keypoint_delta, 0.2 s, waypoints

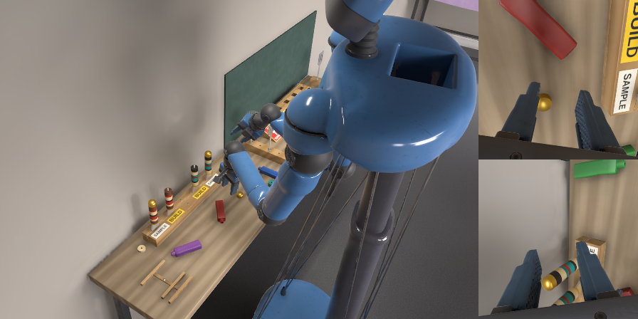R 27 1061 1424, -51 77 39, 73 63 -27, 41. L -4 1210 1277, -7 98 17, -65 -18 74, 42. Base. Camera 1296, 2 64 77, 100 -3 0

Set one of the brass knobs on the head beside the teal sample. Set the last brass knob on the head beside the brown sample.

R527494528527502531495502489 L519504529523508491497499473 B500500500
